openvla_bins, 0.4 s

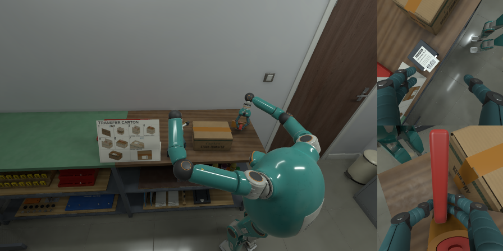R 410 9 1543, -21 94 25, -94 -27 22, 16, tips 0 -17 145, 12 16 146, -12 15 146. L -57 90 1220, 6 58 81, 55 66 -52, 92, tips 0 55 146, 12 -54 147, -12 -54 147. Base. Camera 1135, 4 -75 -66

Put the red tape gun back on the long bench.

151 155 127 154 100 94 2 128 128 128 128 128 128 128 128 128 128 128 128 128 128 128 186 128 128 128 128 128 128 128 128 128 128 128 128
